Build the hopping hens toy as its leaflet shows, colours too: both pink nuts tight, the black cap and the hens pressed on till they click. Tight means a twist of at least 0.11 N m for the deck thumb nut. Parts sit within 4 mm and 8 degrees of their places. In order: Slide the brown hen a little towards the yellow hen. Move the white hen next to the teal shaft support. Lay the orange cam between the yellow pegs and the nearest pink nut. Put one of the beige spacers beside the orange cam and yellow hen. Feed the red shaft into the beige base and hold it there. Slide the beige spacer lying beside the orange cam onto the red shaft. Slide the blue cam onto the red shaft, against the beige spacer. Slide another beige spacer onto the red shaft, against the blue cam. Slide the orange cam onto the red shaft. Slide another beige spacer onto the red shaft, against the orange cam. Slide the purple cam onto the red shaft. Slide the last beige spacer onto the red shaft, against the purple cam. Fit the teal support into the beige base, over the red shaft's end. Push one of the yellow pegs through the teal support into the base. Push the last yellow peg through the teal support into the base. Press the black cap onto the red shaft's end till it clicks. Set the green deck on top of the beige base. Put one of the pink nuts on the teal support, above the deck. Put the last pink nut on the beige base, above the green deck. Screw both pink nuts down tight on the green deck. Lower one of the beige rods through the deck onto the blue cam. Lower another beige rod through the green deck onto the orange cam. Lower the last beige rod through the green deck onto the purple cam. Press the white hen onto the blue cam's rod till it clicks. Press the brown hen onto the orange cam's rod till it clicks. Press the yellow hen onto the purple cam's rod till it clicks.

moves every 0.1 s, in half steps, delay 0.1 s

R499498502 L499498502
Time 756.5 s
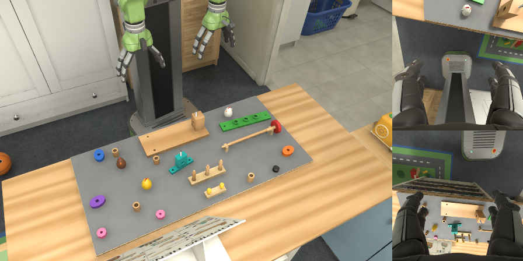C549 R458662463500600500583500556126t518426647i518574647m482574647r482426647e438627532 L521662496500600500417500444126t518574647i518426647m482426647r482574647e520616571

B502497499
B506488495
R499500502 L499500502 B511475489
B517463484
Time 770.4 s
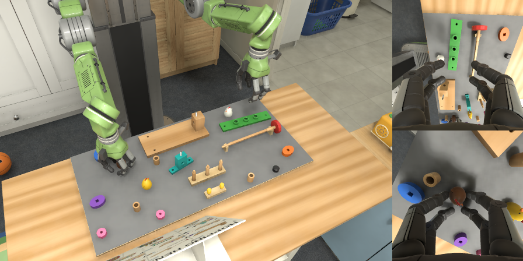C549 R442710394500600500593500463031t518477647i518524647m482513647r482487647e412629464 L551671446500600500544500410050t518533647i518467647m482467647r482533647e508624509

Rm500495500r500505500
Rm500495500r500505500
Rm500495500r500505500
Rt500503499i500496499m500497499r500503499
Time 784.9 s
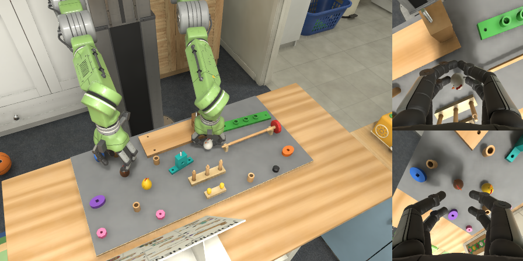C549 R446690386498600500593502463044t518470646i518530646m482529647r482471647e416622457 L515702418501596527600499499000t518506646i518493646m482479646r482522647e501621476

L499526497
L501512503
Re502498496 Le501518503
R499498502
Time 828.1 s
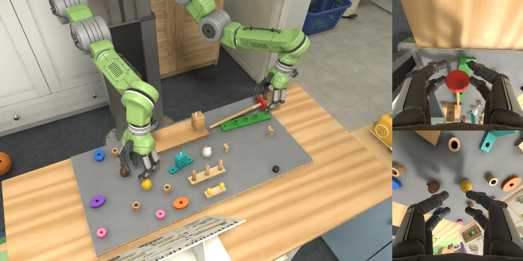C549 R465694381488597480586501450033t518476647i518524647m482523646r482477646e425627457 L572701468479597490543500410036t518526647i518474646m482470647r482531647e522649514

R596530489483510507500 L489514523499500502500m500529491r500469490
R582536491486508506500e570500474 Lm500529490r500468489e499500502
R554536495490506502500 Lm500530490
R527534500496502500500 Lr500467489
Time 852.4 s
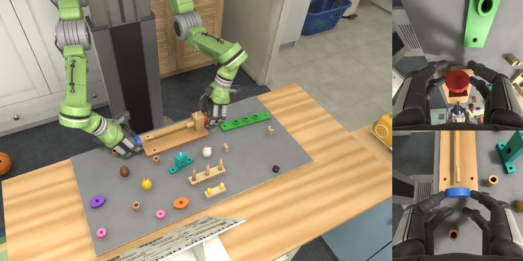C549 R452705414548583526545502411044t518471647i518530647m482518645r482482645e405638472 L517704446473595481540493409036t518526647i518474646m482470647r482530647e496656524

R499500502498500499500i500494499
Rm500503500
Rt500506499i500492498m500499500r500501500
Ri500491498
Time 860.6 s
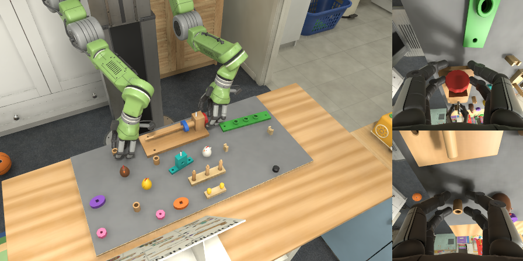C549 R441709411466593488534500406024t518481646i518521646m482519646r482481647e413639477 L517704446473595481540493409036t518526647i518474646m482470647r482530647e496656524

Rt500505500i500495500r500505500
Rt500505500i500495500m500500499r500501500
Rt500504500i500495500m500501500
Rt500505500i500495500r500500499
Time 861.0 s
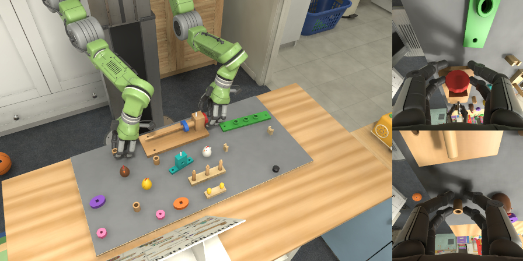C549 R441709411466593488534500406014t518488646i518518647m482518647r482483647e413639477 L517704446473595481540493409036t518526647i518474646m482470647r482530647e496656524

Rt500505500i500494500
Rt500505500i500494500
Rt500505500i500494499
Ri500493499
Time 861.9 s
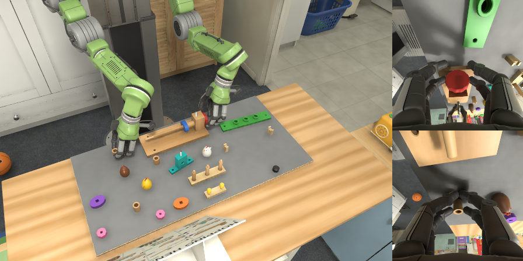C549 R441709411466593488533500406000t518495647i518510648m482519647r482483646e413639477 L517704446473595481540493409036t518526647i518474646m482470647r482530647e496656524

Rt500508496i500488493m500488495r500511496
Rt500506497i500490496m500491497r500509497
Rt500504498i500493497m500494498r500506498
R499494502503500495500t500507496i500489495m500490496r500511496
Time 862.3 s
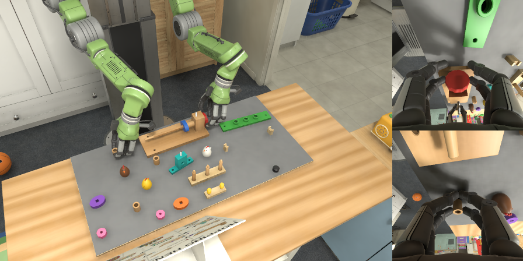C549 R441709411466593488534500406000t518497646i518508646m482516646r482484646e413639477 L517704446473595481540493409036t518526647i518474646m482470647r482530647e496656524

R503482504507500481500i500488495m500489496
R505474503511498468500t500508497m500488496r500512496
R507472503516498457500t500508496i500487494m500488495r500513495
R507476503519498451500
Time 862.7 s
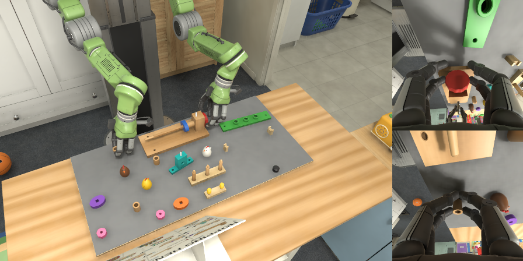C549 R442707412478597492534500406000t518497646i518508646m482516646r482484646e410638479 L517704446473594481540493409036t518526647i518474646m482470647r482530647e496656524

R507478503521498448500t500508496
R508482502521498448500
R508484502521498448500m500488496
R507486503520496450500t500502499i500495498m500497499r500504499
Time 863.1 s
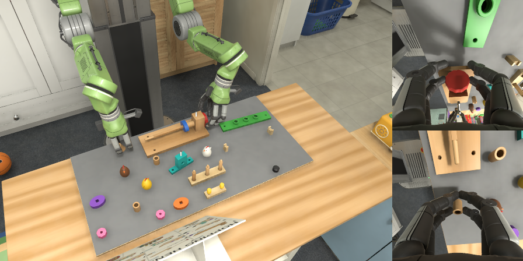C549 R445702413514599506536501407000t518497646i518508646m482516646r482484646e406636480 L517704446473595481540493409036t518526647i518474646m482470647r482530647e496656524

R507488503520496450500t500501499i500496498
R507492503521498448500
R507494503522498449500
R507496503522498449500i500496499
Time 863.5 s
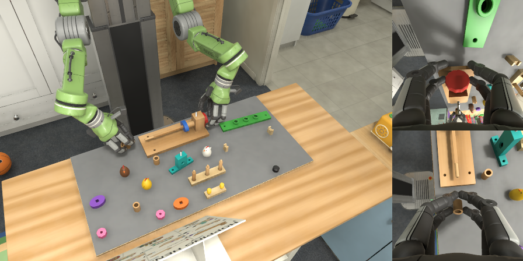C549 R448700413548585520538500407000t518496646i518508646m482517646r482484646e403636476 L517704446473595481540493409036t518526647i518474646m482470647r482530647e496656524

R508496502522498449500
R510498503522498450500
R512500503521498452500
R513504506517498459500
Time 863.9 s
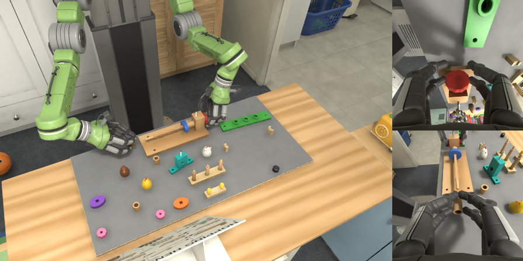C549 R450698414574558533540501408000t518496646i518508646m482517646r482484646e401637467 L517704446473595481540493409036t518526647i518474646m482470647r482530647e496656524

R513508506511498472500i500497498
R508508506506500483500
R505504504
R502500505501500498500
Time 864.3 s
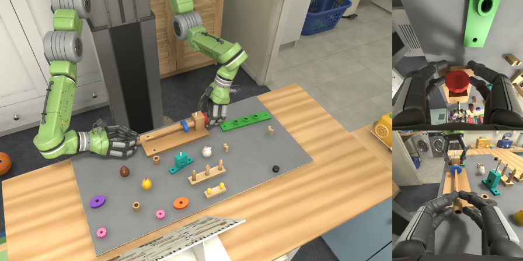C549 R453699415585537538541500409000t518496646i518509646m482517646r482484646e400639459 L517704446473595481540493409036t518526647i518474646m482470647r482530647e496656524

R501500503500500500500
hold
hold
R499498502
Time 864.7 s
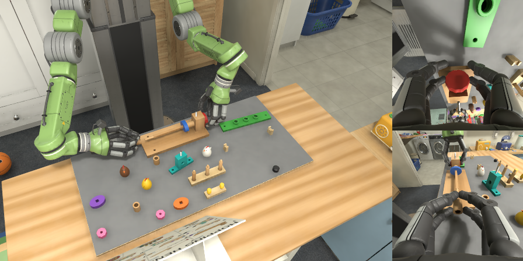C549 R453700415585536538541500409000t518496646i518509646m482517646r482484646e400640459 L517704446473595481540493409036t518526647i518474646m482470647r482530647e496656524

R505498504500498500500
R514498509
R521498512501496498500
R523498513
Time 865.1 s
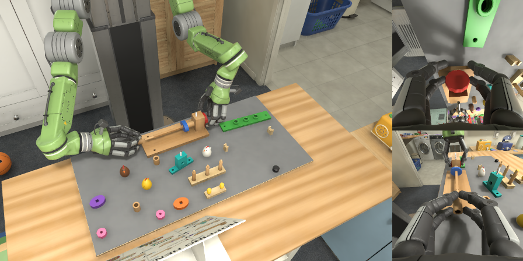C549 R455700416585536539542500409000t518496646i518509646m482517646r482484646e401640459 L517704446473595481540493409036t518526647i518474646m482470647r482530647e496656524

R523498511e507508512
R523498513
R524498516
R526498515
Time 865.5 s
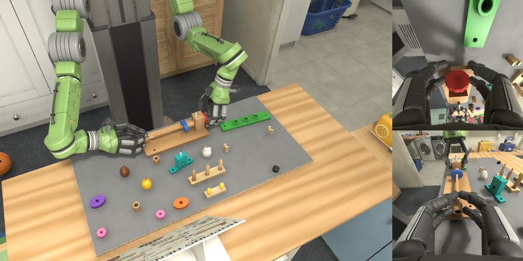C549 R460699418585535540543500410000t518496646i518509646m482517646r482484646e402641461 L517704446473595481540493409036t518526647i518474646m482470647r482530647e496656524

R528498516
R532498517
R542498523
R556500531i500496499
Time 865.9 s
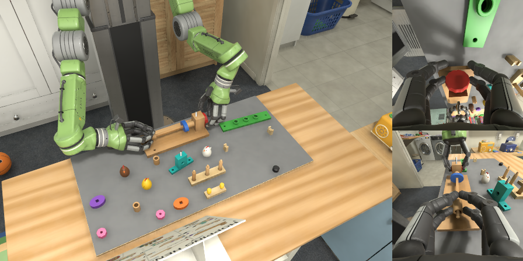C549 R466699421584535540543501410000t518496646i518509646m482517646r482484646e404641464 L517704446473595481540493409036t518526647i518474646m482470647r482530647e496656524

R566498534
R569500537
R564498533
R552498530
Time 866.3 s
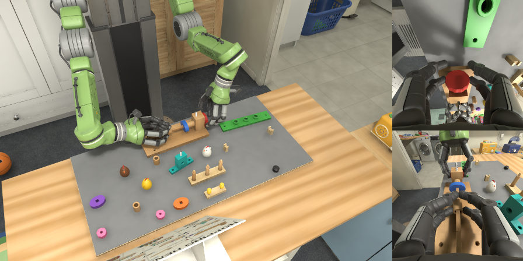C549 R480699428584535540543501410000t518496646i518509646m482517646r482484646e407643468 L517704446473595481540493409036t518526647i518474646m482470647r482530647e496656524

R539498521
R526498515
R515498510
R508500506
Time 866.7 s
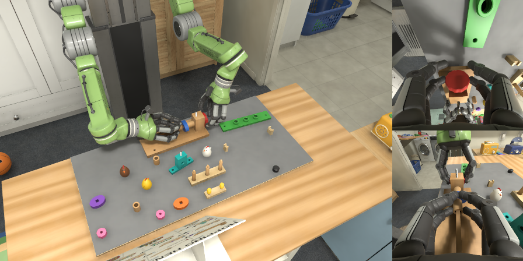C549 R488699432584535540543500410000t518496646i518509646m482517646r482484646e409643471 L517704446473595481540493409036t518526647i518474646m482470647r482530647e496656524

hold
R499498502
hold
hold
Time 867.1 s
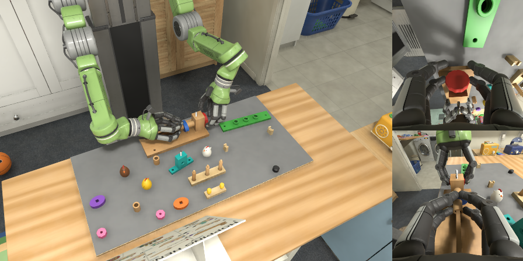C549 R489699432585535540543500410000t518496646i518509646m482517646r482484646e409644471 L517704446473595481540493409036t518526647i518474646m482470647r482530647e496656524

Rt500502499
Rt500500499i500498499m500497499r500503499
Rt500491501i500506500m500501500r500499500
Rt500482500i500514500m500506500r500494500
Rt500481501i500516501m500507501r500492501
Rm500506500r500493500
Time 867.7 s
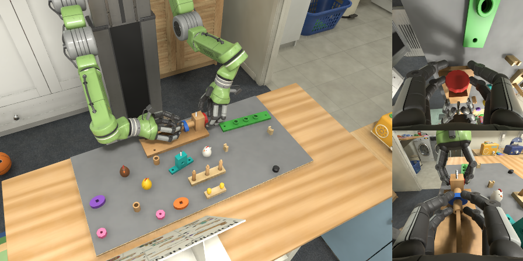C549 R489699432585535540543500410017t518483646i518516646m482520646r482481646e409644471 L517704446473595481540493409036t518526647i518474646m482470647r482530647e496656524

Rt500495500r500496500
hold
Rt500501500
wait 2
R499480502t500494500i500506500m500506500r500494500
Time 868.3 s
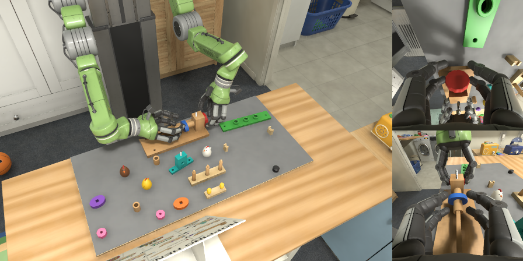C549 R489699432585535540543500410033t518476647i518525647m482525646r482475646e409643471 L517704446473595481540493409036t518526647i518474646m482470647r482530647e496656524

R500458500499500502500t500488500i500511500m500512500r500489500
R499438488495494511500t500487500i500512500m500513500r500488500
R500430473489484519500t500492500
R503442457482474529500m500504500
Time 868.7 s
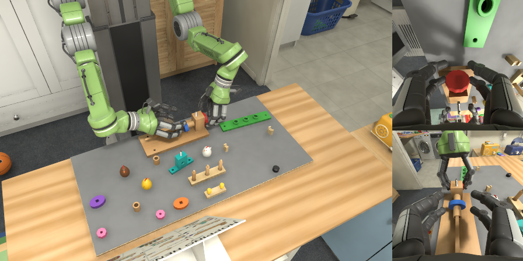C549 R488690431582540541545500411055t518464647i518535647m482536646r482465647e409641473 L517704446473595481540493409036t518526647i518474646m482470647r482530647e496656524

R504462444478468536500
R507476439472466540500
R506482441468466538500
R507484444467466537500
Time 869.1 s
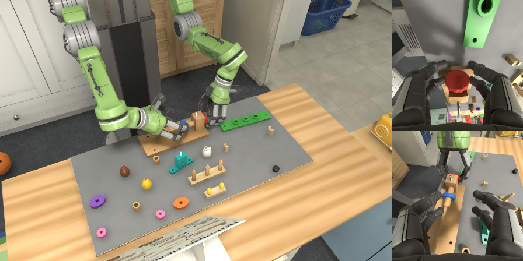C549 R489684419558566548564500423059t518462647i518537647m482538646r482463646e417631459 L517704446473595481540493409036t518526647i518474646m482469647r482530647e496656524

R507486444465466536500
R507486444462466533500
R508488446459466529500
R510488447456468528500
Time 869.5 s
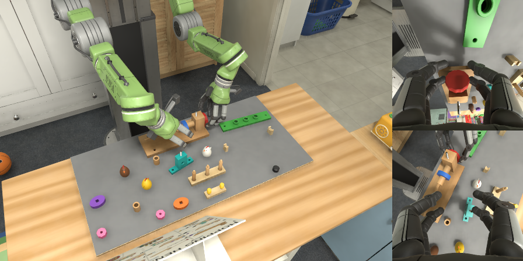C549 R490682407528587540581501441059t518462647i518537647m482538646r482463646e429622447 L517704446473595481540493409036t518526647i518474646m482470647r482530647e496656524

R511488450455468525500
R510490452454466522500
R509490453453466520500
R509492453450466516500
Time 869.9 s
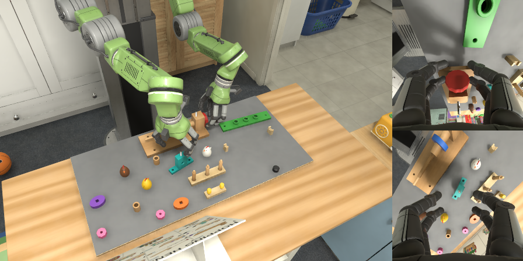C549 R491680395505599514593501462059t518462647i518537647m482538646r482463646e438620445 L517704446473595481540493409036t518526647i518474646m482470647r482530647e496656524

R508492455450466512500
R506496456451466510500
R506496456450466507500
R505498458449464504500
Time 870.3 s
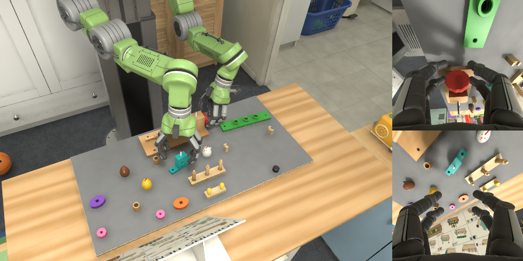C549 R493678384496598481599501485059t518462647i518537647m482538646r482463646e441625450 L517704446473595481540493409036t518526647i518474646m482470647r482530647e496656524

R505496458449464500500
R502500459448464497500
R500504458447466495500
R498512459449466491500
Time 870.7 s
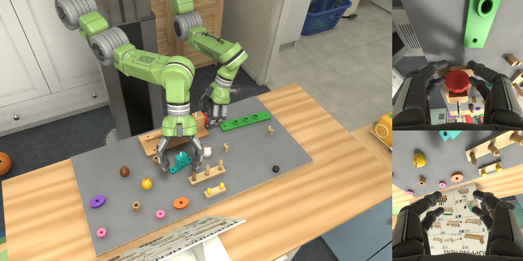C549 R494678373505585448599500510059t518462647i518537647m482538646r482463646e437637457 L517704446473594481540493409036t518526647i518474646m482470647r482530647e496656524

R498524459451466487500
R497548461453468486500
R496572467458470486500
R495590482472480489500
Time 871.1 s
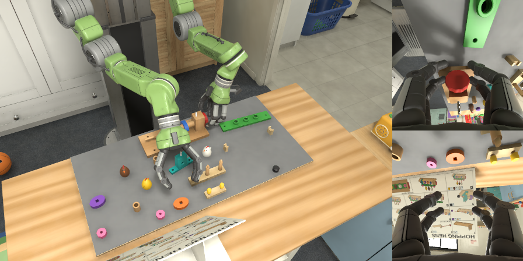C549 R495684364525564427595500532059t518462647i518538647m482538646r482463646e428648465 L517704446473595481540493409036t518526647i518474646m482470647r482530647e496656524

R495598496
R496580503
R496558505
R496532505
